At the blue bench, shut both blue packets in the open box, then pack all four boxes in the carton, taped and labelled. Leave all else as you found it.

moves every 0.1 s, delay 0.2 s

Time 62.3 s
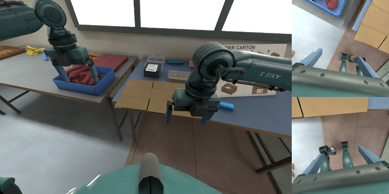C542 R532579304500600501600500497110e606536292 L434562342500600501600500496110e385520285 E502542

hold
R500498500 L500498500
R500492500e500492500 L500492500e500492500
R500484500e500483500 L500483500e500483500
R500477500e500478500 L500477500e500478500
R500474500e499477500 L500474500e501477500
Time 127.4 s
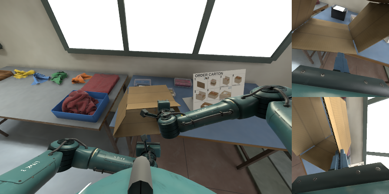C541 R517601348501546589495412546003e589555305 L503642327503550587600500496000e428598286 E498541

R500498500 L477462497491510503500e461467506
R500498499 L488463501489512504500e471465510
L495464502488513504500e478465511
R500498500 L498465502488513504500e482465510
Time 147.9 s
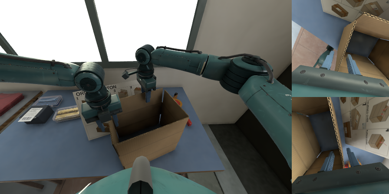C541 R498591350500600500459500591040e564538313 L464591309500600500590500543040e394518289 E498541

R500483500 L500489500
R501466500e498481499 L500477500500501500500
R501459500e497477498 L500472500
R504462500499500502460e503482497 L500474500
R522474500493500511500e529497495 L500475501500501500500
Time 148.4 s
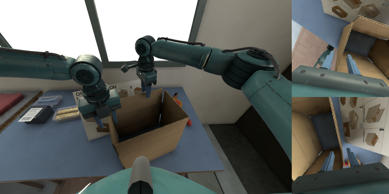C541 R498582350500600500459500591040e564534313 L464584309500600500591500542040e393516288 E498541

R543487499488500521500 L501476502500501500540
R553497497486500525500 L507485509499500500540
R554501497487500526500 L512495517500500500540
R553504497489500525500 L511501518500500500540
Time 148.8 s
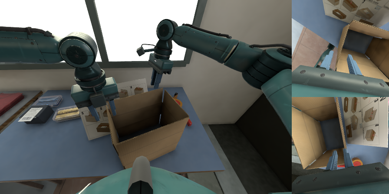C541 R511572350479597489459502591015e577532311 L465573309500600500591500541049e393512286 E498541

R552504497491501524500e545523474 L510500516500500500540
R541507497493501519500 L509500513500500500539
R528509498495501512500 L507500510
R513507499497500506500 L503500506
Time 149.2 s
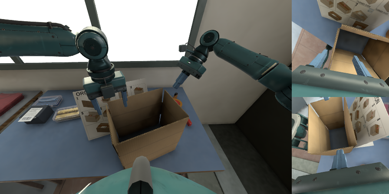C541 R534573348445580475459500591000e600545300 L470573317500600500591500541085e399512290 E498541

R504502500 L500500502
R500500500
hold
R499502500 L500502501
